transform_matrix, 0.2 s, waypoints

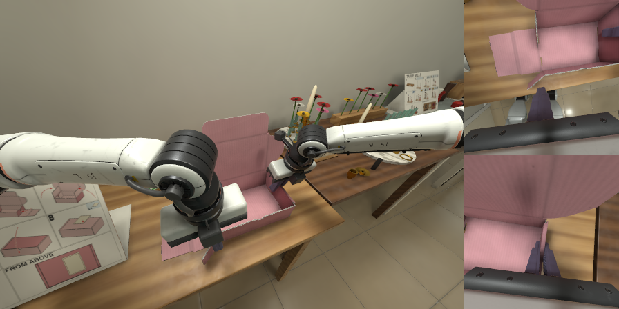R 495 -227 46, 29 5 -96, 18 -98 0, 8. L 309 -4 115, 6 -8 -99, 18 -98 9, 0. Camera 155 -13 489, 78 -12 -62, -16 -99 0
right matrix: 0.939 0.184 0.290 0.495 0.176 -0.983 0.054 -0.227 0.295 0.000 -0.956 0.046; gripper: 0.008
left matrix: 0.982 0.180 0.065 0.309 0.185 -0.980 -0.078 -0.004 0.049 0.088 -0.995 0.115; gripper: 0.000

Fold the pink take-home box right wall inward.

right matrix: 0.940 0.184 0.289 0.494 0.175 -0.983 0.055 -0.227 0.294 -0.001 -0.956 0.043; gripper: 0.005
left matrix: 0.982 0.180 0.064 0.308 0.184 -0.980 -0.077 -0.005 0.049 0.087 -0.995 0.112
